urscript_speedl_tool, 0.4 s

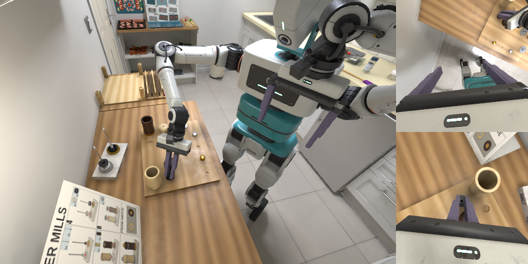R -93 672 408, -15 90 -41, -94 0 34, 14. L 250 338 354, 0 100 0, -73 0 69, 128. Base. Camera 719, 3 71 70, 100 -4 0

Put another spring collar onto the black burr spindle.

speedl(in_tool([0.028, 0.147, -0.112, -0.21, 0.01, 0.43]), a=5) # right
rq_move(242) # right
speedl(in_tool([0.000, 0.000, 0.000, 0.00, 0.00, 0.00]), a=5) # left
rq_move(0) # left
set_base([0.000, 0.000, 0.000])
